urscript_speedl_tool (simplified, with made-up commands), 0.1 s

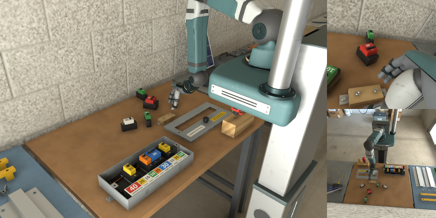R 55 680 1217, -35 93 -5, -13 0 99, 57, tips 15 11 124, 21 83 125, 4 83 125. Base. Camera 1588, 1 50 86, 100 -2 0

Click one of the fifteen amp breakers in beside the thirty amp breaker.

speedl(in_tool([-0.059, 0.280, -0.015, -0.10, 0.01, 0.36]), a=5)
rq_move(103)
set_thumb([0.000, 0.000, 0.000])
set_index([0.000, 0.000, 0.000])
set_middle([0.000, 0.000, 0.000])
set_base([0.000, 0.000, 0.00])
